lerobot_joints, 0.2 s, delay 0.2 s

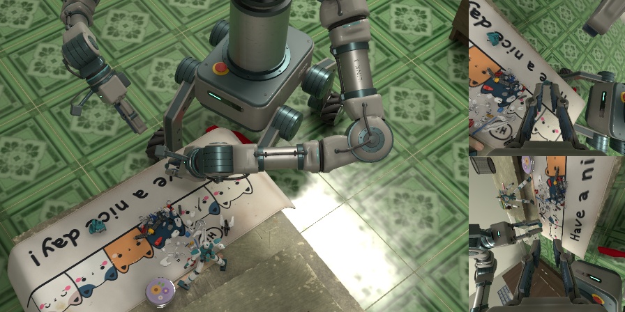R joints 46 33 -33 119 69 -75 65, 476 -50 224, 6 71 -70, -28 -66 -70, 23. L joints 72 44 -70 105 86 -57 -19, 490 61 159, -8 -64 -77, -89 -30 34, 14. Torso joints 57. Camera 1209 637 1554, -49 -28 -83, -54 84 3
{"right_j1.pos": 45.8, "right_j2.pos": 33.4, "right_j3.pos": -32.8, "right_j4.pos": 119.1, "right_j5.pos": 69.2, "right_j6.pos": -75.5, "right_j7.pos": 65.5, "right_grip.pos": 24, "left_j1.pos": 71.7, "left_j2.pos": 43.5, "left_j3.pos": -69.7, "left_j4.pos": 104.7, "left_j5.pos": 86.2, "left_j6.pos": -57.1, "left_j7.pos": -18.8, "left_grip.pos": 15, "t1.pos": 56.6}

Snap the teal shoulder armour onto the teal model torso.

{"right_j1.pos": 39.4, "right_j2.pos": 32.0, "right_j3.pos": -27.1, "right_j4.pos": 117.1, "right_j5.pos": 76.1, "right_j6.pos": -66.2, "right_j7.pos": 60.2, "right_grip.pos": 24, "left_j1.pos": 58.3, "left_j2.pos": 44.9, "left_j3.pos": -58.2, "left_j4.pos": 101.7, "left_j5.pos": 110.3, "left_j6.pos": -48.2, "left_j7.pos": -52.8, "left_grip.pos": 11, "t1.pos": 56.3}
